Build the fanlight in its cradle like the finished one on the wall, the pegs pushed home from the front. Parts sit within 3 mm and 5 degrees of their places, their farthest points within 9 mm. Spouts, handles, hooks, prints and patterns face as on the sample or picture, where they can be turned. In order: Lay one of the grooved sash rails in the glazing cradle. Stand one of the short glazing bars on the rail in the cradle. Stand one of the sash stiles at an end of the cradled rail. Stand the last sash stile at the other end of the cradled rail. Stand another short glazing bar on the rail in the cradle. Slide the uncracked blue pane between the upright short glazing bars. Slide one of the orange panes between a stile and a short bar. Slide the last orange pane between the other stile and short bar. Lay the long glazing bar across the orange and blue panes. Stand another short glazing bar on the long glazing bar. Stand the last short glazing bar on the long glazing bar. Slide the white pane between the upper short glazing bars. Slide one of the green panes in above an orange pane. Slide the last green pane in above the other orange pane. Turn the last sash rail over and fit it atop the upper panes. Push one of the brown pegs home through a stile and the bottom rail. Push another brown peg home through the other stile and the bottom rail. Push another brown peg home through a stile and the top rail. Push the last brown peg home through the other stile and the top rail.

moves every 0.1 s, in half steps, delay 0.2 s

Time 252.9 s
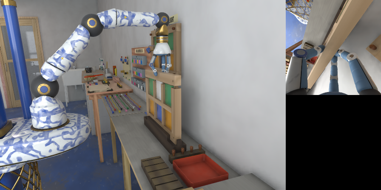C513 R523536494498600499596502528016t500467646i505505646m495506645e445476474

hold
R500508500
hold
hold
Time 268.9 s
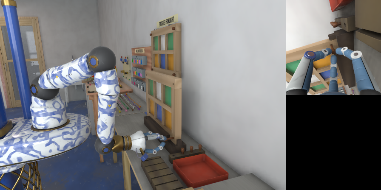C513 R515602444592514536465569563014t500486646i514508646m488508646e464512418

Ri500500501
hold
Rt500503500i499499501m501499501
Rt500505500i496497500m503498501
Rt500505500i495497500
Rt500505500i495497500m505497500
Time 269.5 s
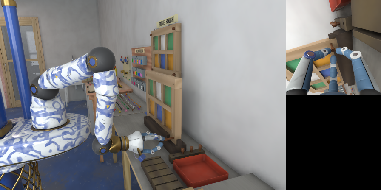C513 R513603444592514536465569563014t500486647i513508647m487508647e463513417

Rt500505500i495497500m505497500
Rt500505500i495497500m505497500
Ri497498499m504498499
R504500501t500509495i488493493m512493493
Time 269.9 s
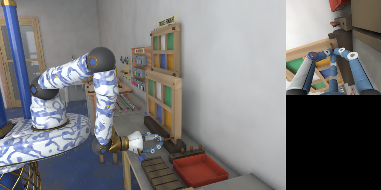C513 R513603444592514536465569563003t500491647i508505647m491505647e463513417

R512500502t500505497i493496496m507496496e499498497
R519500505
R523498507
R531498509t500505498
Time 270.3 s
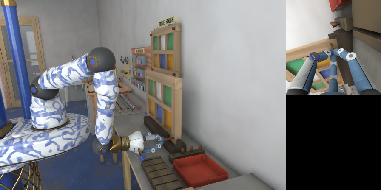C513 R515603444592514536465569563000t500493647i507504647m494504647e463513417

R538500512t500509495i488494493m510494494
R546500515t500507497i490495495m507495497
R551502517
R551500517
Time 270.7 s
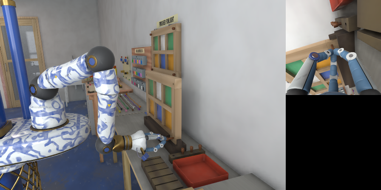C513 R516602445592514536465569563000t500493647i507504647m495504645e464512418

R548500516
R539500510
R531500509
hold
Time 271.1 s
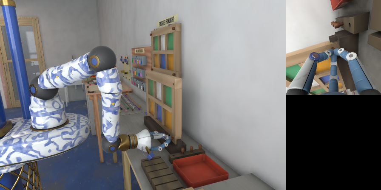C513 R522602447592514536465569563000t500494646i507504648m495504646e465512420

hold
R533502510
R537502510
hold
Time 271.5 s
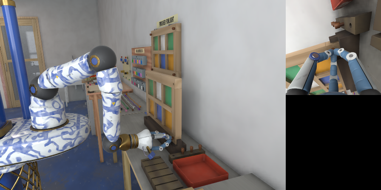C513 R522602447592514536465569563000t500494646i507504648m495504645e465512420

hold
R518500504
R501498498499502502500t500501498i495497496m503497498
R478494490500504506500t500493499i503502498m495502500
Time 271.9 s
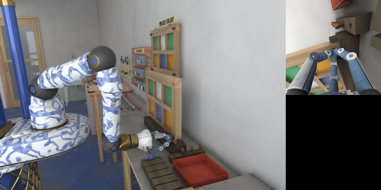C513 R522602447592514536465569563000t500494646i507504648m495504645e465512420

R462490482500508513500t500488500i509505499m489505501
R469490480501516522500t500489501i509506500e478448502
R490490486501520530500m492504501
R502488490502522535500t500497500
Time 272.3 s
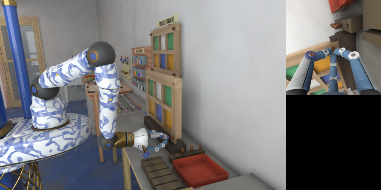C513 R517601443593523530463566565015t500483646i513507646m487508646e462505420

R502488490500522534500i502501500
R502488488501522532500
R504488489503522533500
R505488487505522534500
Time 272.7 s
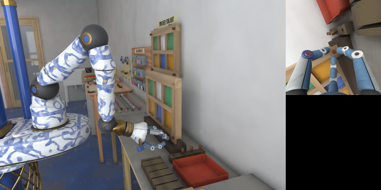C513 R517599440588545515459556572023t500481646i517510646m483509647e456490428

R504488489504522536500
R504488489505522534500
R504488489507524533500
R504490489507522533500
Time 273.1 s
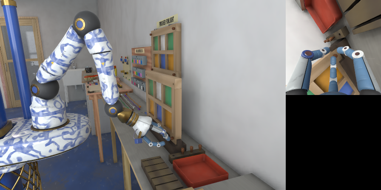C513 R518598437576565504459543581023t500481646i517510646m483509647e448478436

R505490487509522533500
R505490487512522532500
R505490487512522532500
R504490489512522532500
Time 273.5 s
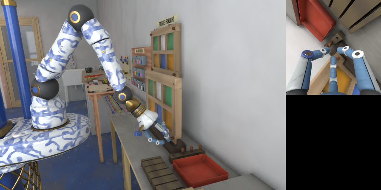C513 R518596435562579498464531588023t500481646i517510646m483509647e444474439

R504492489513520533500
R505492487513520533500
R505494487514520531500
R504494489514520531500
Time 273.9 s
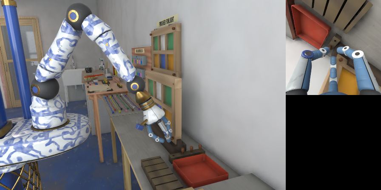C513 R519595432541591497474515595023t500481646i517510646m483509647e442473440

R505494487516520532500e526522495
R505492487516520532500e530526494
R506494489516520532500e532532488
R511498489516520532500
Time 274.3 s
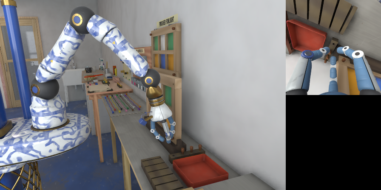C513 R519593430519598503487500599023t500481646i517510646m483509647e446476438

R521506495515518529500
R547526511511514523500
R571542528507510515500
R571544533
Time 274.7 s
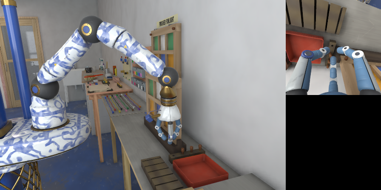C513 R522594429499599512502488599023t500481646i517510646m483509647e454485435

R557534525502502501500
R533518514
R514508507
hold
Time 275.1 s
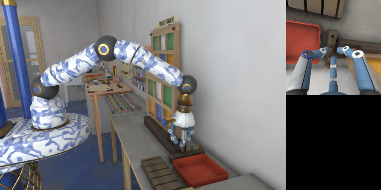C513 R536602435493599514506486599023t500481646i517510646m483509647e467504437

hold
hold
hold
R502512501
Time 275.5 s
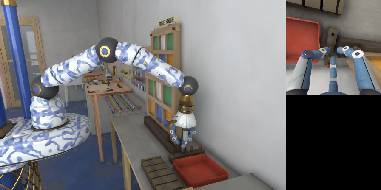C513 R536602435494599514506486599023t500481646i517510646m483509647e467504437

R502524501
R502528501
R500524500
R500516500
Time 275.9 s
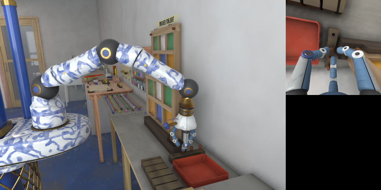C513 R536606436494599514506486599023t500481646i517510646m483509647e469506437

hold
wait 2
Rt500505500i496498500m505498500
hold
Rt500505500m505498500
